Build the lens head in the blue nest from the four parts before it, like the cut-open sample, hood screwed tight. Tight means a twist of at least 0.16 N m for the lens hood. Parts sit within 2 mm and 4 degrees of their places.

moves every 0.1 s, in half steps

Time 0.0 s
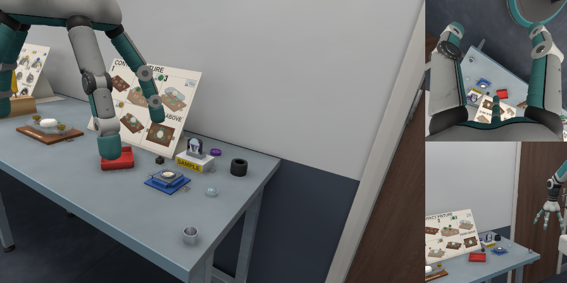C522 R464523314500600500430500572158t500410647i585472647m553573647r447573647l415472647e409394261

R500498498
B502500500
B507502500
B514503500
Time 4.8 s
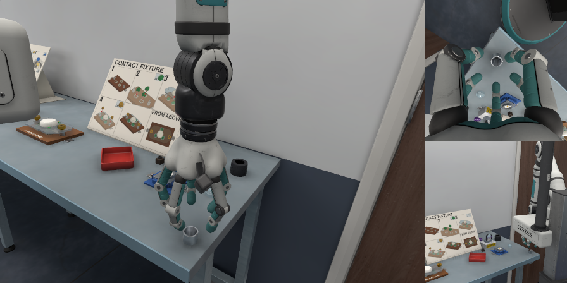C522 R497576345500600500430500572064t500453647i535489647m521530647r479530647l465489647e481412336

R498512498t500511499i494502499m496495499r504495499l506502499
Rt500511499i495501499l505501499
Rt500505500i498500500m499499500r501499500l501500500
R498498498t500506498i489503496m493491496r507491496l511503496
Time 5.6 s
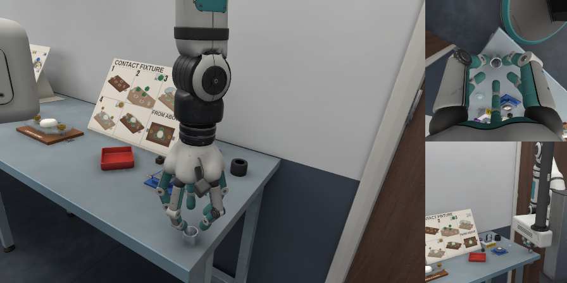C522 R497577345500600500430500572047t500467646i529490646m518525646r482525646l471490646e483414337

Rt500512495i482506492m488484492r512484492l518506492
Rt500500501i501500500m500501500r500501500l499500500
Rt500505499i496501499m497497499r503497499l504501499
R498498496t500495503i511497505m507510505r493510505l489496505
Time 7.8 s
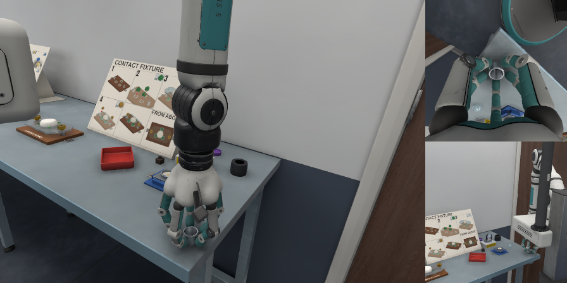C522 R497588346500600500430500572037t500474647i526492647m516522647r484522647l474492647e489424342

Rt500505500i495502500m496496500r504496500l505502500
Rt500501499i498500499m499499499r501499499l502500499
Rt500505498i493502497m496494497r504494497l507502497
Rt500502500i498500500m499498500r501498500l502500500
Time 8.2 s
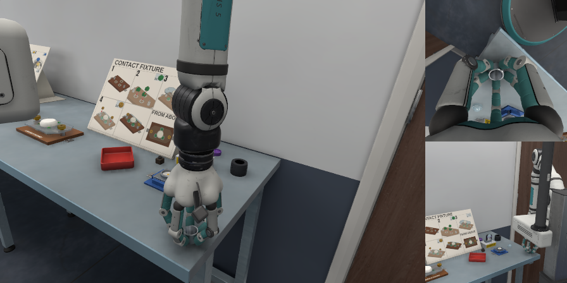C522 R497588346500600500430500572028t500478646i521493646m513518646r487518646l479493646e489424342

Rt500501500i499500500m499499500r501499500l501500500
Rt500504498i493502497m496495497r504495497l506502497
Rt500508495i487504493m492489493r508490493l512504493
Rt500510495i486505492m492488492r509488492l514505492
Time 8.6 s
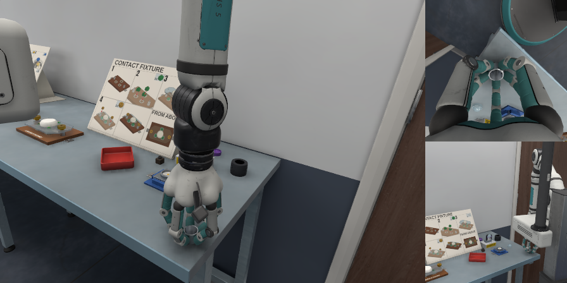C522 R497588346500600500430500572025t500480646i519494646m512517646r488517645l480494645e489424342

R498498498i487504493r508489493l513504493
R498488498
R500476498m493490494r507490494
R498456500500498500500
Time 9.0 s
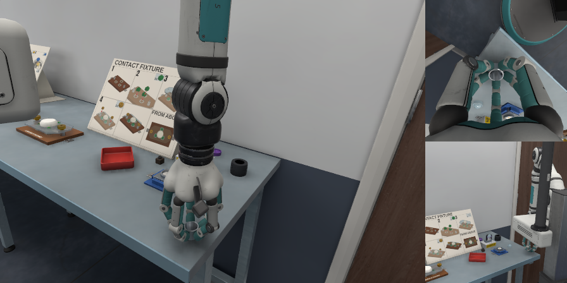C522 R497585346500600500430500571024t500480646i519494646m512517645r488517645l481494645e488422341

R497438506500496500500
R491426525500496500500
R480426548500496500500
R472444571500496500500
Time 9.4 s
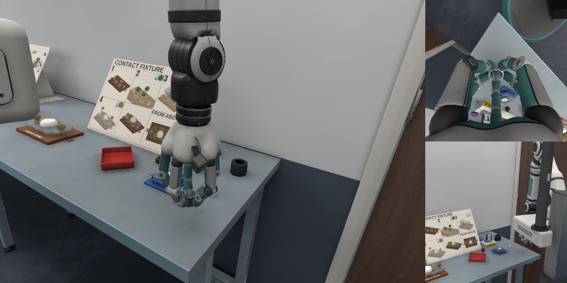C522 R494569354500600500428500569024t500480646i519494646m512517645r488516645l481494645e476409339

R466464587500496502500
R465482597500496502500
R462494598502496500500
R463498596502496500500
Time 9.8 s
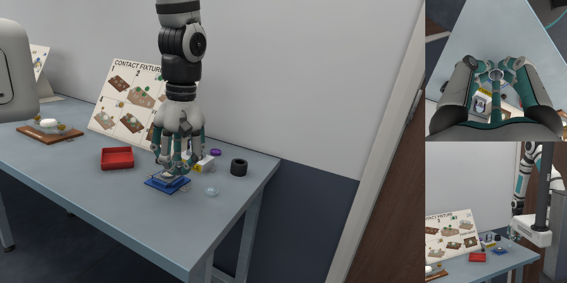C522 R487566372500600499426501567024t500480646i519494646m512517645r488516645l481494645e465407347

R463498594502496502500
R465500589502496502500
R471500577502496500500
R479498556502496500500
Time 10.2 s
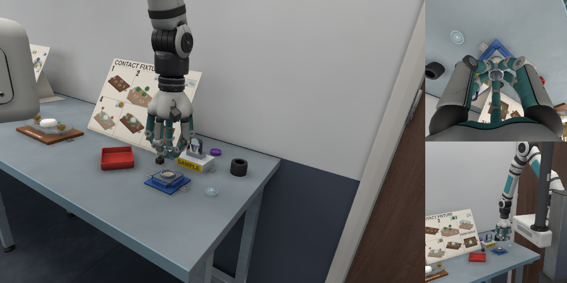C522 R479566394500600499424501565024t500480646i519494646m512517645r488516645l481494645e458411356

R486498537502496500500
R492498515
Rl513503494
R500498498
hold
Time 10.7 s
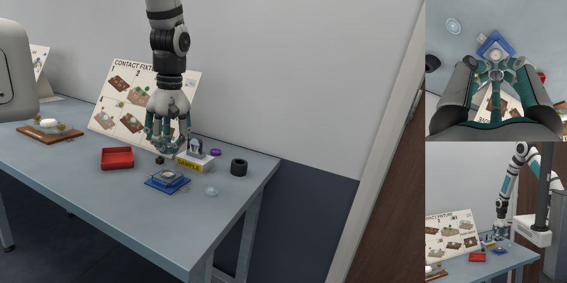C522 R477566397500600500423500564024t500480646i519494646m512517645r488516645l481494645e457411359

hold
hold
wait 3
R500514496
R503532494
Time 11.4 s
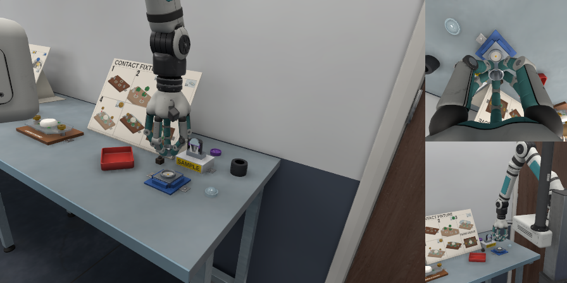C522 R477568397500600500423500564024t500480646i519494646m512517645r488516645l481494646e457412359

R503546494
R500552496500500500500
R500546496
R500532496
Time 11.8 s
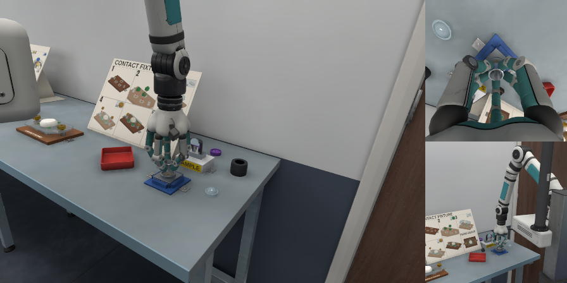C522 R478579397500600499423500564024t500480646i519494646m512517645r488516645l481494646e461420365

R500518498
R500510498
R498508498
R500506498
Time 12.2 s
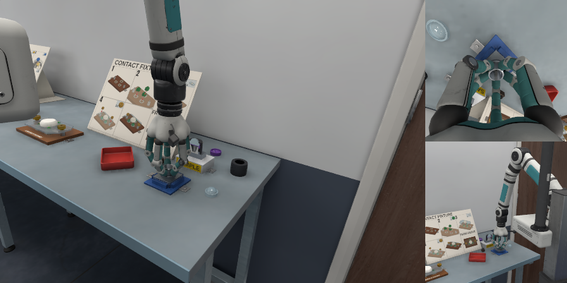C522 R478582397500600500423500564024t500480646i519494646m512517645r488516645l481494646e461423367

R500504498
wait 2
R500498496t500505498i493502497m497495498r504495498l507501497
Rt500501500i499500500m500499500r500499500l501500500
Rt500499500i501500500m500501500r500501500l499500500
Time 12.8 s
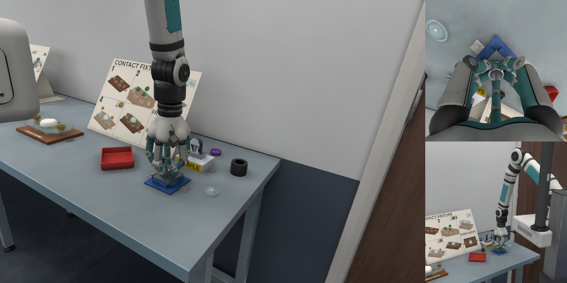C522 R478582397500600500423500564026t500479646i520494646m512517646r487517646l480493646e462423367

hold
Rt500499499i501500499m501501499r499501499l499500499
R498498498
Rt500495500i505498500m503504500r497504500l495498500
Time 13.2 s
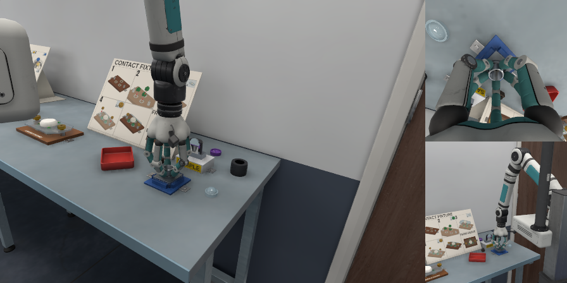C522 R478582397500600500423500564029t500477646i522493645m513519645r486518645l478493645e462423367

R500494498t500491501i508497501m506507501r495508501l491497501
R500482498t500488501i511496501m507510501r493510501l489496501
R500464498t500490501i510497501m506508501r494508501l490497501
R502440500500498500500t500494500
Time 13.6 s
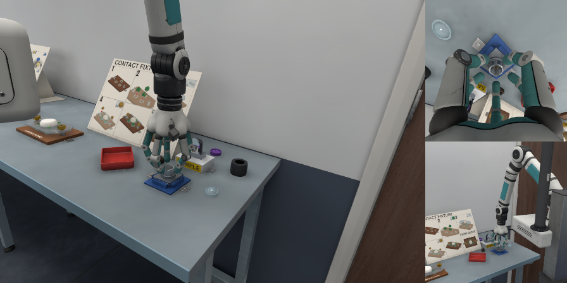C522 R478577397500600500423500564053t500465647i532490647m520528646r480528646l467489647e461420365

R505422507500496500500
R516416522500494500500m501501500
R528420539500492500500
R539440559500492500500
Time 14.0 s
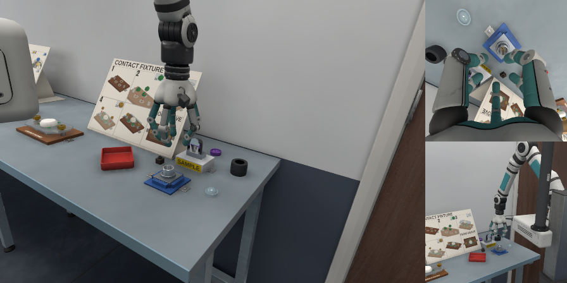C522 R482560404500600500420500560056t500463647i535489647m521529646r479529646l465489647e457410357

R548460572500490502500
R553478579500490502500
R555490581500490500500
R555498581500490498500
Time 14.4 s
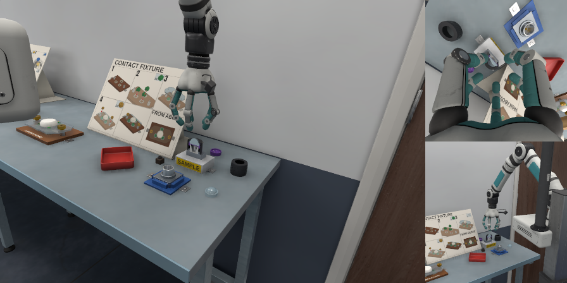C522 R493556422499600499415500553056t500463647i535489647m521529646r479529646l465489647e460416361

R553500581500490498500
R553506579502488500500
R553516579502488500500
R546538570502490500500
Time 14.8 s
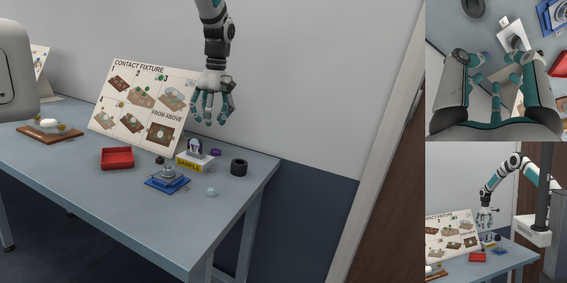C522 R505559440499600499411500546056t500463647i535489647m521529646r479529646l465489647e465430370

R537556559502490498500
R528568539502490498500
R516568522502490498500
R505554507502492498500
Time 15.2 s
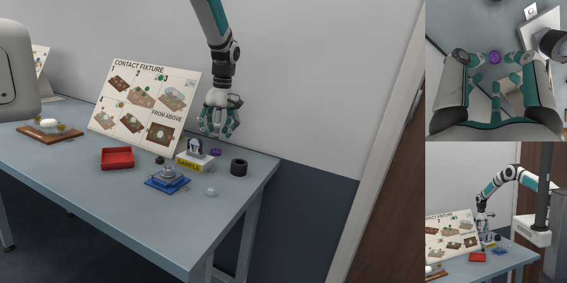C522 R510574448500600499408500539056t500463647i535489647m521529646r479529646l465489647e469448377

R500534500502494500500
R500516498502496500500
R500504498
hold
hold
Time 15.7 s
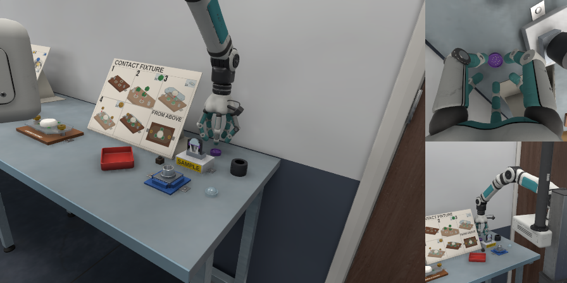C522 R510577448499600500407500537056t500463647i535489647m521529646r479529646l465489647e470452378

hold
R500518500
R502540502
R502552500
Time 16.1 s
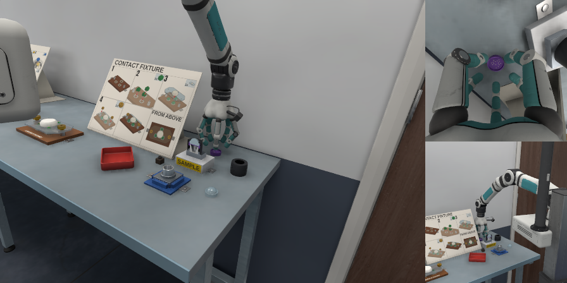C522 R511583449499600500407500537056t500463647i535489647m521529646r479529646l465489647e470457378

R502548498
R500534498
R498518498
R498506498
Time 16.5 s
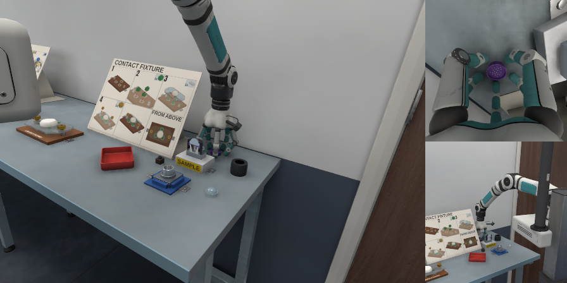C522 R511589449500600500407500537056t500463647i535489647m521529646r479529646l465489647e471463379

hold
hold
Rt500503500i496501500m498497500r502497500l503501500
Rt500507500i493502500m496495500r504495500l507502500
Rt500510500i490503500m494492500r506492500l510503500
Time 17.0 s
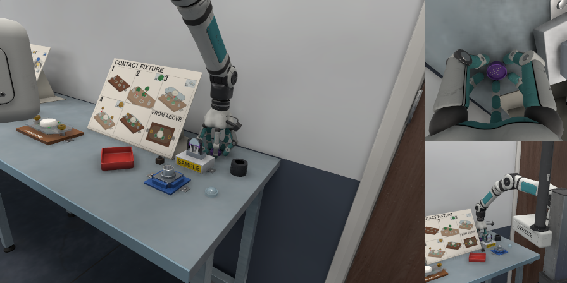C522 R511589449500600500407500537048t500468647i531490647m519526647r481526647l468490647e471464379

Rt500501499i498500499m499498499r501498499l502501499
Rt500505498i492502497m496494497r505494497l507502497
Rt500509497i487504495m493490495r508490495l512504495
Rt500512496i484505494m491487494r510487494l516505494
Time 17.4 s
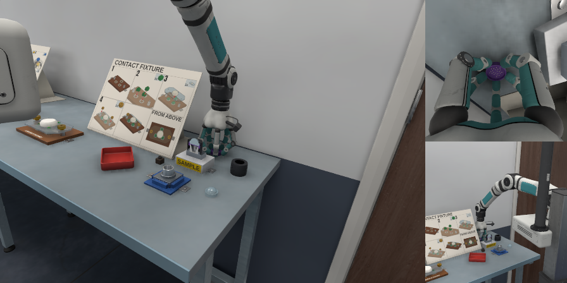C522 R511590449500600500407500537036t500473645i525492645m515521644r485521645l475492645e471464379

hold
R498494496500500500500l512504495
R500484496r507490495
R500464498
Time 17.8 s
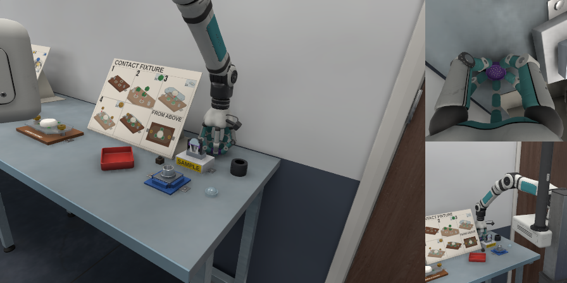C522 R511589449500600500407500537034t500474645i524492645m515520645r486520645l476492645e471462379

R500446498
R498424496
R495408491
R488402480
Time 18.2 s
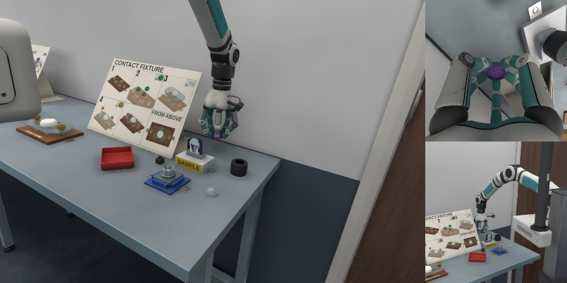C522 R510571448500600500407500537034t500474645i524492645m515520645r486520645l476492645e469450377

R478406463
R466422444
R456446428
R447468417
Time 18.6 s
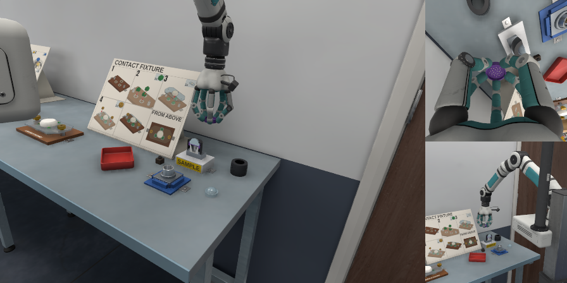C522 R502557435500600500407500537034t500474645i524492645m515520645r486520645l476492645e465428369

R444484411m493491495r506489494
R444494409
R444498409
R444502411
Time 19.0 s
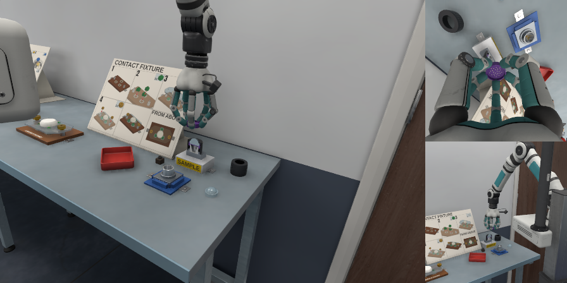C522 R489556416500600500407500537034t500474645i524492645m514520644r485520645l476492645e459414360

R444506411
R449514416
R456526428
R468534448
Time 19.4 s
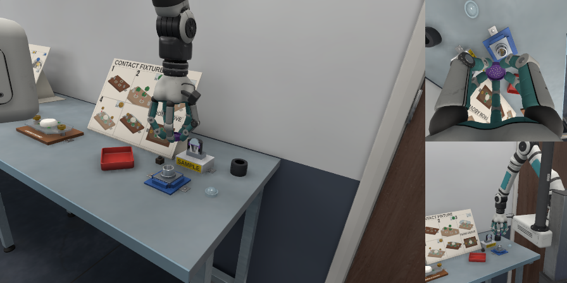C522 R479560399500600500407500537034t500474645i524492645m514520644r485520645l476492645e456408355

R481534472
R493524487
hold
hold
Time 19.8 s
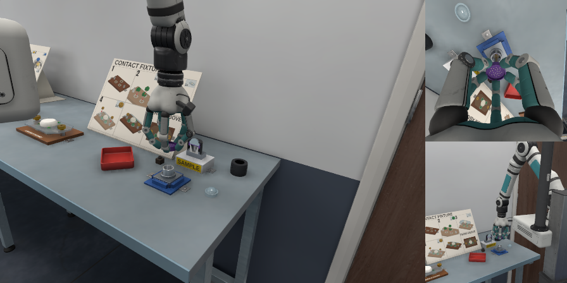C522 R478564397500600500407500537034t500474645i524492645m514520644r485520645l476492645e456410357

hold
hold
hold
R498514496
R498530496
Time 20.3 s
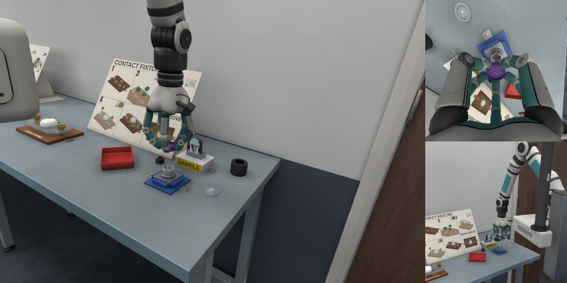C522 R478566397500600500407500537034t500474645i524492645m514520644r485520645l476492645e457411358

R498544498
R500550498m494492496r508490494l513504494
R500544496
R500530496
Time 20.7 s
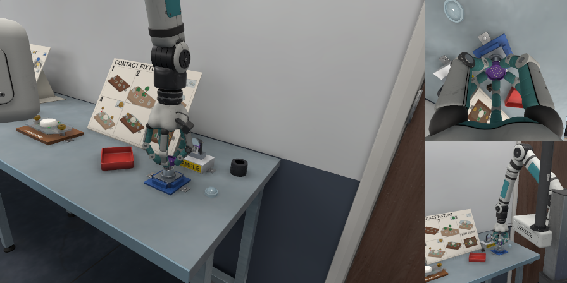C522 R478576397500600500407500537034t500474645i524492645m514520645r486520645l476492645e460418364

R498516496
R498510498
R500508498
R500506498
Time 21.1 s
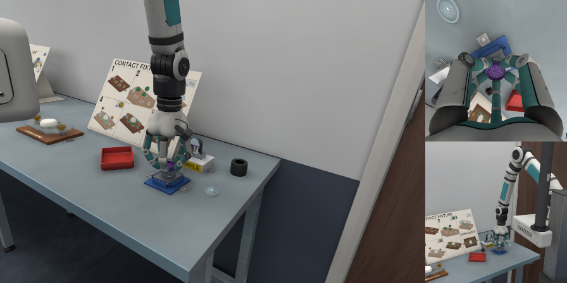C522 R477579397500600500407500537034t500474645i524492645m514520645r486520645l476492645e461421366

R500502498
R500500498
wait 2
R500498498t500504498i494502497m497495498r503494497l506502497
Rt500499500i499500500m499500500r500499500l501500500
Ri501500500m500501500r500501500l499500500
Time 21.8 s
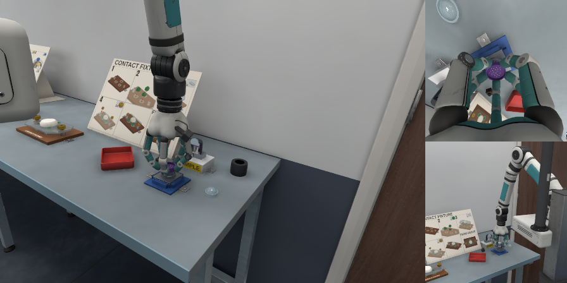C522 R478580397500600500407500537036t500473645i525492646m515521645r485521645l475492645e461421366

Rm500501500r500501500
R500498496t500499500i501500500m501501500r500501500l499500500
Rr499501500
Rt500497500i503499500m502503500r498503500l497499500
R498494498
R498478498i503499500r498502500l497499500
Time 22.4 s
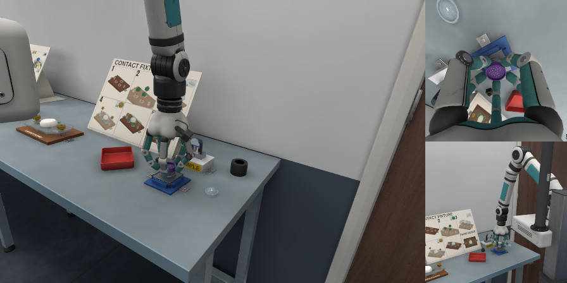C522 R478579397500600500407500537041t500471646i527491646m516523645r484523645l473491646e461421366

R502458496t500498501i503499501m502502501r498502501l497499501
R513436493t500498501i503499501m502502501r498502501
R530424487t500498501m502502501r498502501l498499501
R559438477t500498500
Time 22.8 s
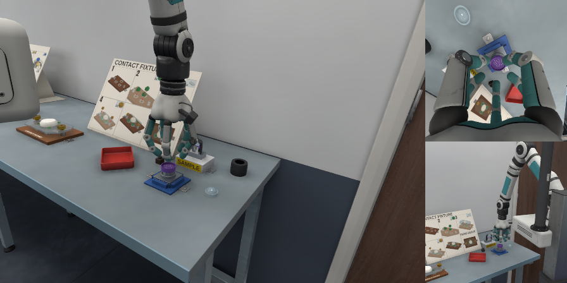C522 R481567396500600500407500537047t500468646i531490646m519526646r481526646l470490646e459412358

R585464466m501501500r499501500
R595494461t500499500
R593518463i501500500l499500500
R572544470
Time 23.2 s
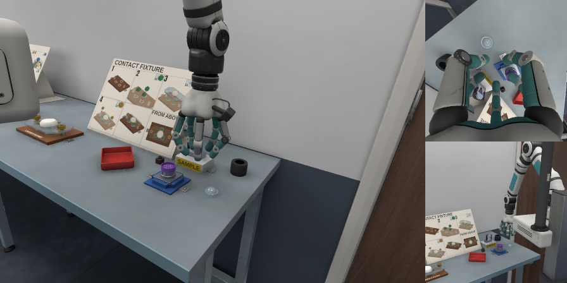C522 R498564389499600500407499537050t500467646i531490646m520526646r481527646l469490647e469412351

R549562480
R523556489
R509538495
R500518496
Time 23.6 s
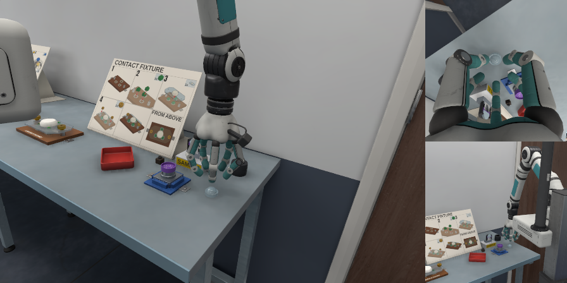C522 R507576386499600500407499537050t500466646i532490646m520527646r481527646l468490647e477421354

hold
R498500498
hold
hold
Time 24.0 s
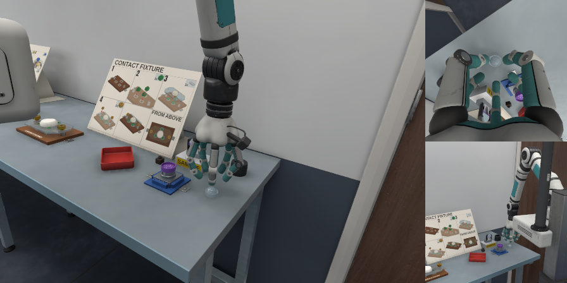C522 R507577386500600500407500537050t500466646i532490646m520527646r481527646l468490647e477422355

hold
R502518500
R502540500
R500552500
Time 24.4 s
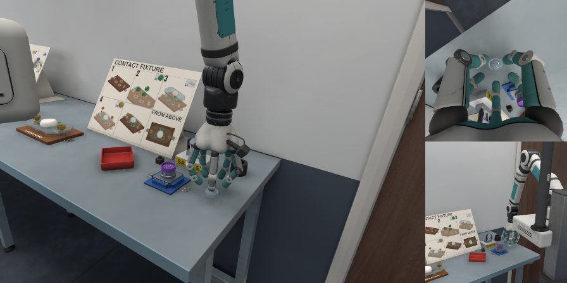C522 R507583386500600500407500537050t500466646i532490646m520527646r481527646l468490647e479426357

R500550500
R500536498
R500518498
hold
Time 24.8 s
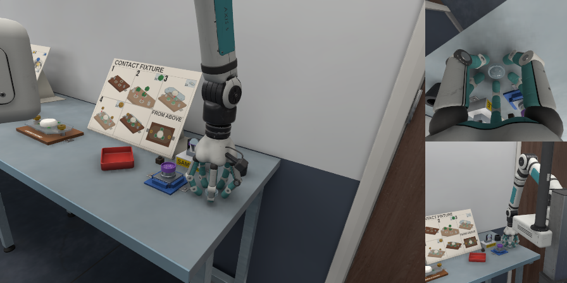C522 R507590387500600500407500537050t500467646i532490646m520526646r481527646l468490646e481432359

R498502496
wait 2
Rt500503500i497501500m498498500r502498500l503501500
Rt500507500i494502500m496495500r504495500l506502500
Rt500510500i491503500m494493500r506492500l509503500
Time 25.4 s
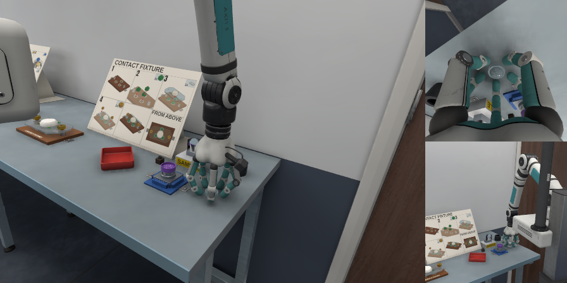C522 R507590387500600500407500537043t500471647i529491646m517524646r483524646l471491646e481432359

Rt500503500i497501500m499498500r501498500l503501500
Rt500505498i493502497m496494497r504494497l507502497
Rt500509496i487504494m492489494r507489494l513504494
Rt500511495i485505493m491487493r509487493l515505493
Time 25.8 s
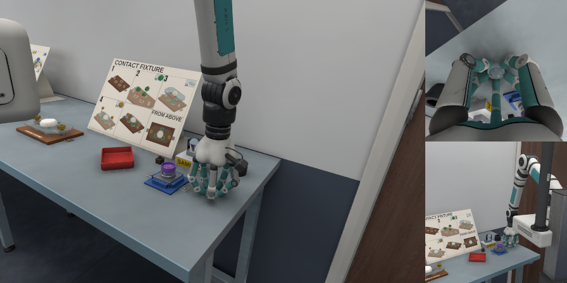C522 R507590387500600500407500537030t500477645i522493644m514519644r486519644l478493645e481432360

Ri488504495m493490495r507490495l512504495
R498494498t500508497
R498484498
R500468498500498500500
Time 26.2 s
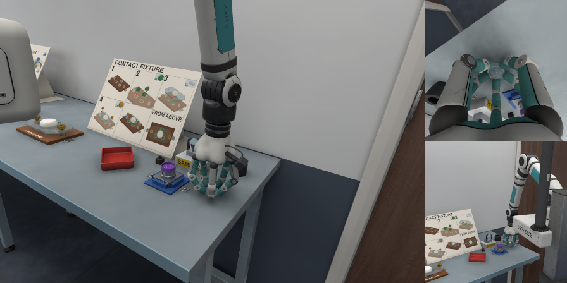C522 R507588387500600500407500537028t500477645i521493645m513518645r487518645l478493645e481431359

R500450496500496500500
R498430500500496500500
R490414501500496500500
R477410507500496500500
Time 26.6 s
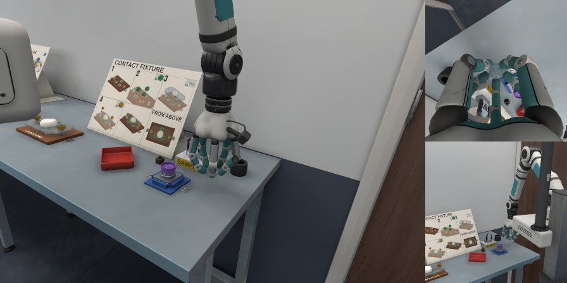C522 R506572387500600500406500534028t500477645i521493645m513518645r487518645l479493645e475420354

R458414513500496502500
R437430521500494502500
R420452527500494500500
R416474528500496500500
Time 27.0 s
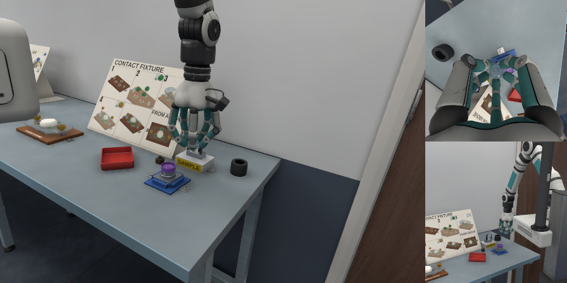C522 R491559392501600500405501530028t500477645i521493645m513518645r487518645l479493645e463408351

R421488525500496502500
R435496521500494502500
R454498513
R475498507
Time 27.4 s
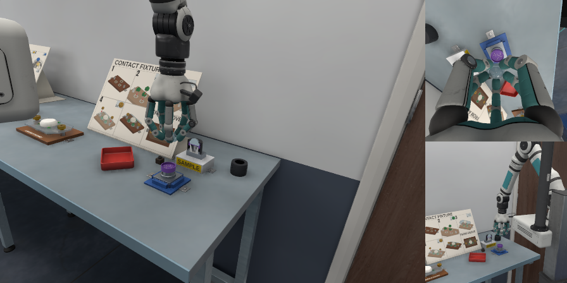C522 R478558397500600499404500527028t500477645i521493645m513518645r487518645l479493645e455406353

R490498501
hold
hold
R500500498500498500500
hold
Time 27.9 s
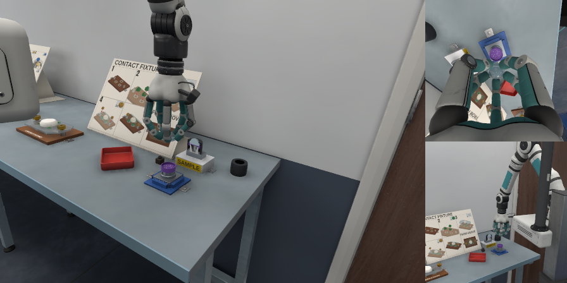C522 R478558397500600499404500527028t500477645i521493645m513518645r487518645l479493645e454406354

hold
hold
R500514496
R500534496
